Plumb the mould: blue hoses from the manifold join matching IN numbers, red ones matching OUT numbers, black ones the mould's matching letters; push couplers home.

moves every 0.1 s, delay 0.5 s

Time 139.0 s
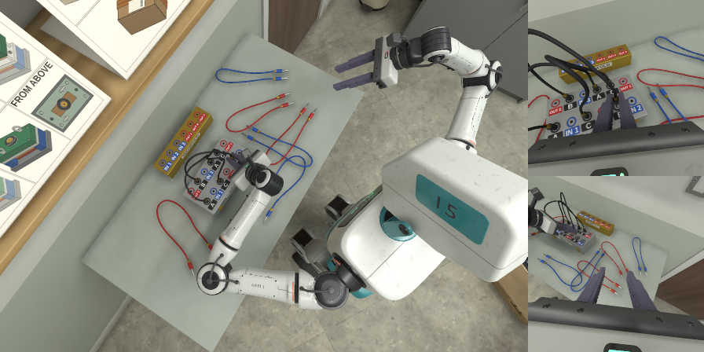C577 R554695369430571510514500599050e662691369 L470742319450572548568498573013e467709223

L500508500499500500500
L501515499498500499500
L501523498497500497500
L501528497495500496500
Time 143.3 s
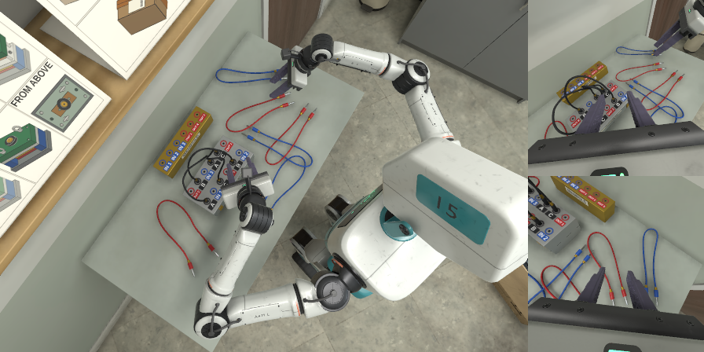C577 R505739385450586500501500600050e613698373 L481708304479571567595499531050e468697200

L500496500
hold
L500500500500500500500
hold
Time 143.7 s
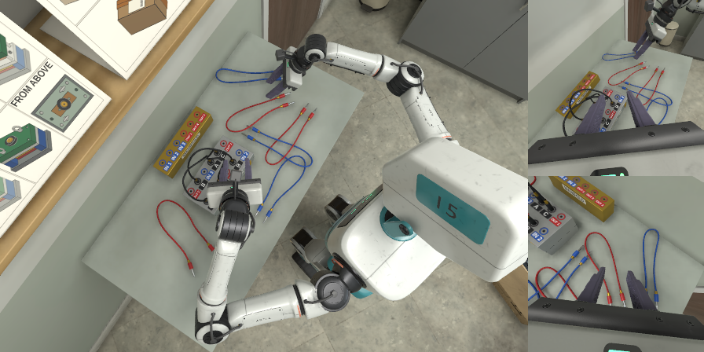C577 R503741386450587500500500600050e609699371 L480696302494571571600500508050e469695197

R499501500500500500481
R495507500
R490516500
R482530501
R475541501
R476544501
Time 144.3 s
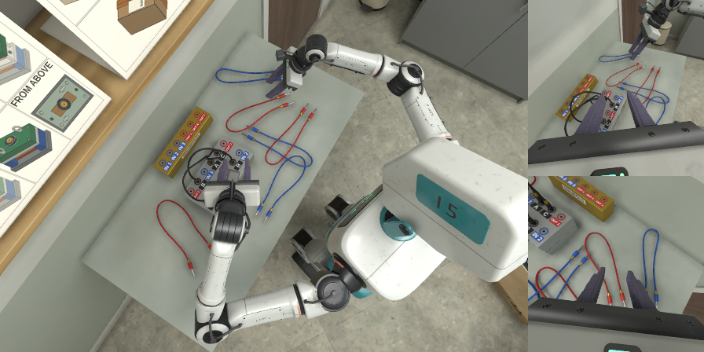C577 R503741386450587500500500600050e609699371 L481695302497571571600500504050e469695198

R481541500
R489535500
R495527500
R498516501
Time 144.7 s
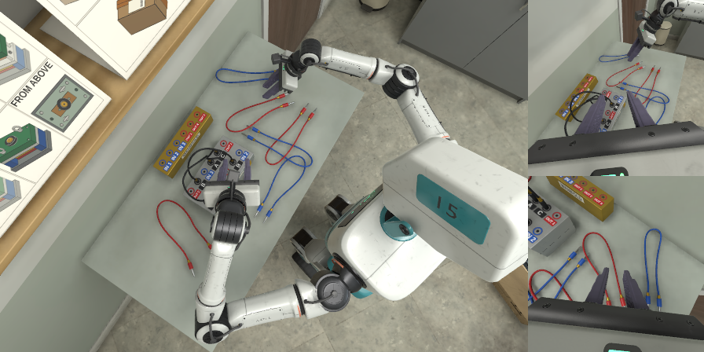C577 R499748386450587500500500600031e605702370 L481695302497571571600500504050e469695198

R499508501
R499503500
hold
hold
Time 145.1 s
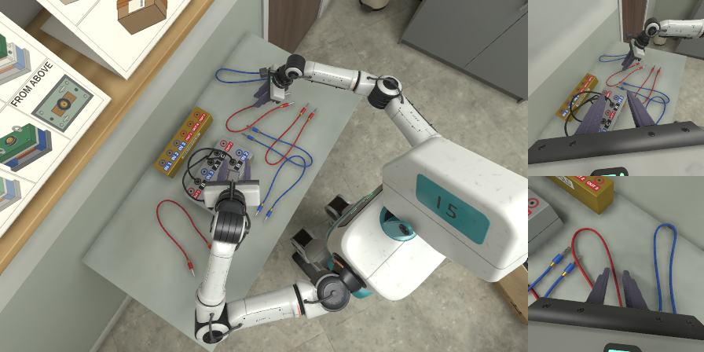C577 R490766386450587500500500600031e596710365 L481695302497571571600500504050e469695198

R500502500500500500469
hold
hold
hold
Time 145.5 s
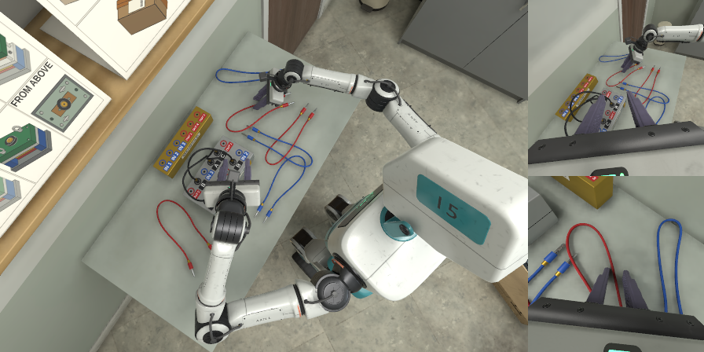C577 R490770386450586500500500600031e596712365 L481695302497571571600500504050e469695198

hold
hold
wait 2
R500501501
R501498501
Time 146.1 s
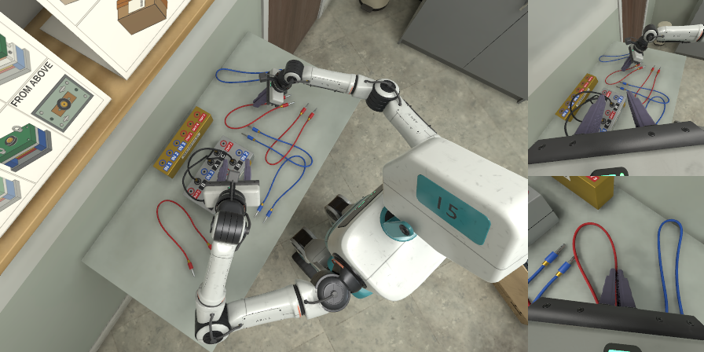C577 R490770386450586500500500600004e596712365 L481695301497571571600500504050e469695198

R502492501
R503486500500500502500
R504480500500500503500
R505477500500500503500 L500500500
R506472500500500503500
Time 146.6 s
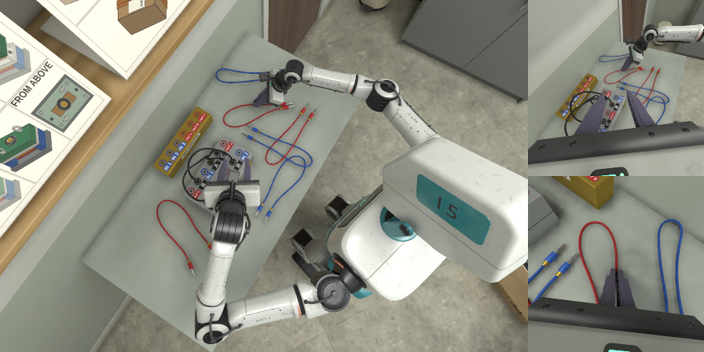C577 R490770386450586500500500600004e596712365 L481695301497571571600500504050e469695198

R508469500499500504500
R511464500499499505500
R513460500500499505500
R515454500500499505500
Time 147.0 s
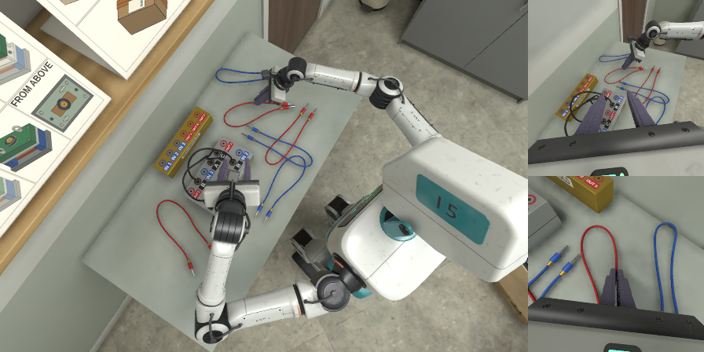C577 R491765386448585501500500600004e599710367 L481695302497571571600500504050e469695198

R516451499500499506500
R518450499499499507500
R520449500499499507500
R521448500500499507500
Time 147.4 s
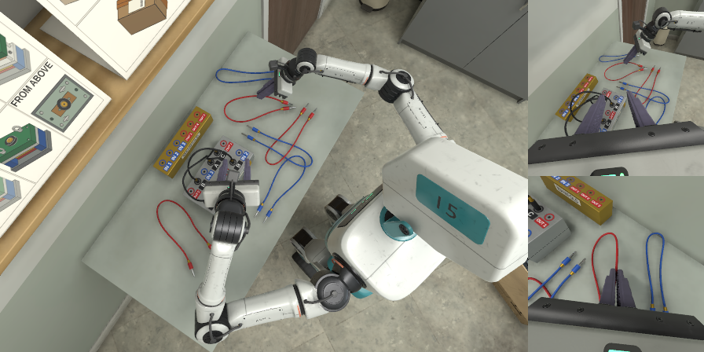C577 R495751386442582500500500600004e606706370 L480695302497571571600500504050e469695198

R522449500500500507500
R523449500500500507500
R523449500499499508500
R523450500499499508500
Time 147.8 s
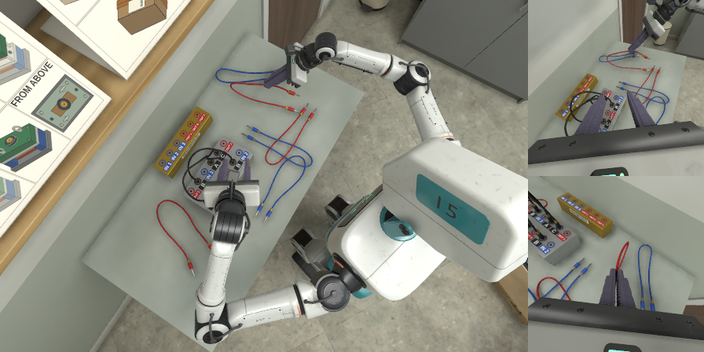C577 R502730386435576499499500600004e617700374 L481695302497571571600500504050e469695198

R523450500500499508500
R523450499500499507500
R521450497500499507500
R518452494500499507500
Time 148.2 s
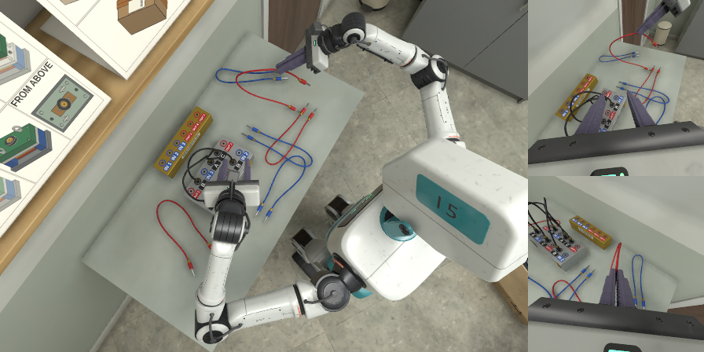C577 R512707386427568499499500600004e627695375 L481695302497571571600500504050e469695198

R515454491500499507500
R512457487500500507500
R508459482500500507500
R503461477500499507500
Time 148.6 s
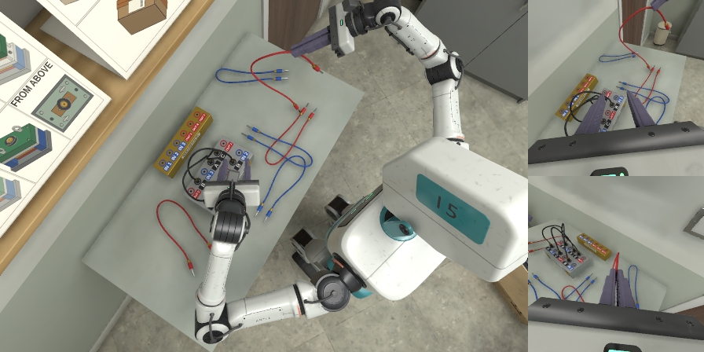C577 R522685386419559498497500600004e635690375 L481695302497571571600500504050e469695198

R500463474499499506500 L500501500500500500506
R497465470499499506500e497485496 L502504501500501500500
R494467466500499506500 L506508502500503500500
R489470462500499506500 L512515504500506500500
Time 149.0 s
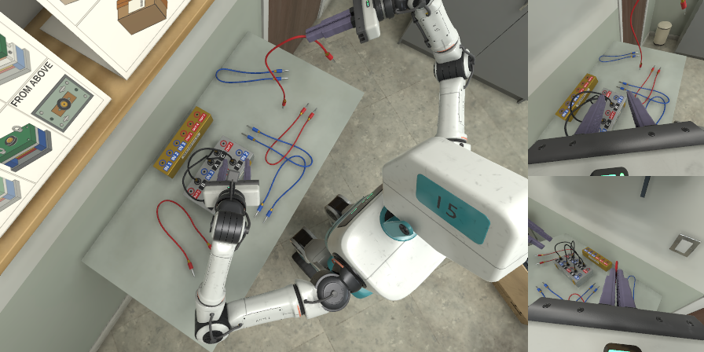C577 R529665382414550497496500600004e638685374 L481695302497571571600500504050e469695198

R486474460500499505500 L517523506500509500500
R485477461500499505500 L522530508500511500500
R486479463500499505500 L524532508500512500500
R488481467500499504500 L523530507500511500500e501508498
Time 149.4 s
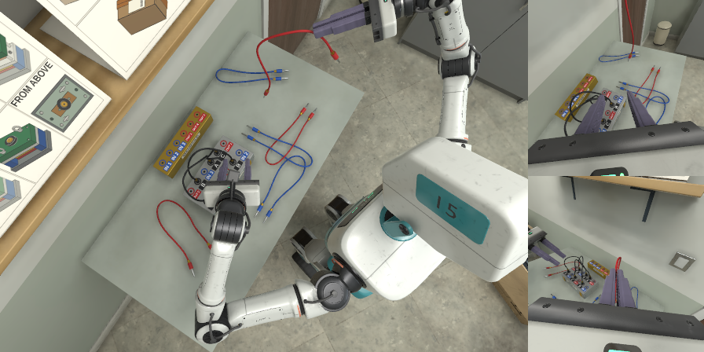C577 R530648371409542496495501600004e637679372 L481696302497571571600500504056e469695198

R489484471500499503500 L520526506500509500500
R490487475499499503500 L514519504500507500500
R492489479499499503500 L508512503500504500500
R494490484 L504505502500502500500
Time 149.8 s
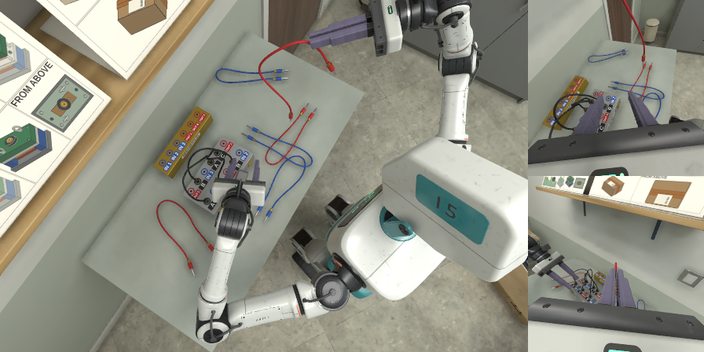C577 R525636354406535495494500600004e632672370 L488705304506571570600500491056e469699197

R495492487500500502500
R497495491
R498497495
hold
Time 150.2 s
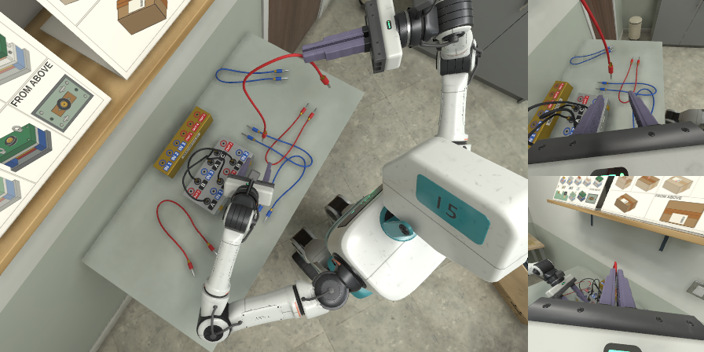C577 R520629340405530493493500600004e627666367 L496716307516571569597500477056e469703196

hold
hold
hold
hold
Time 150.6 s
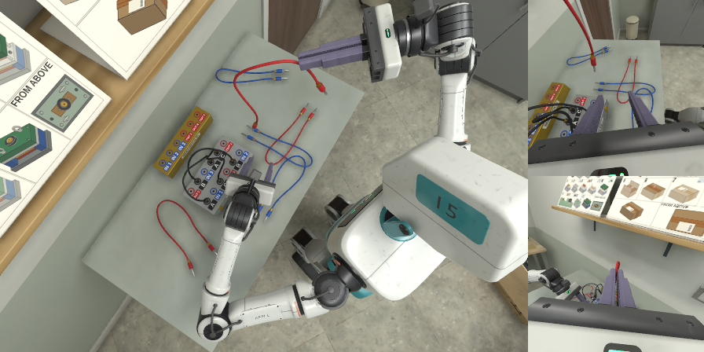C577 R517626334404528493493500600004e624663366 L497718308517571569597500476056e469704196

hold
hold
hold
hold
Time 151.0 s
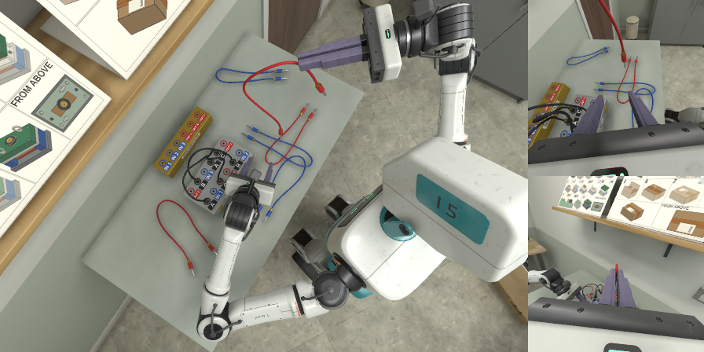C577 R517626334404528493493500600004e624663366 L497718308517571569597500476056e469704196

hold
hold
hold
hold
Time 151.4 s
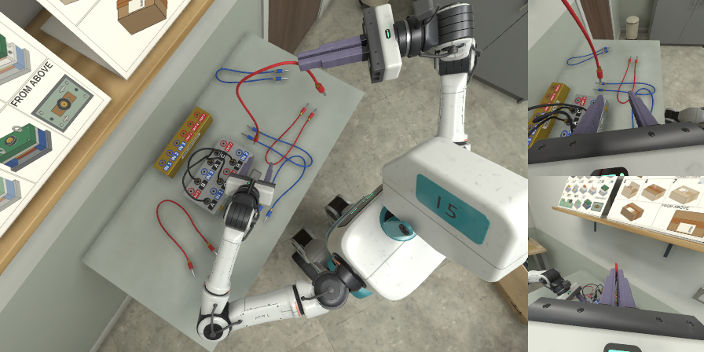C577 R517626334404528493493500600004e624663366 L497718308517571569597500476056e469704196

hold
hold
hold
hold
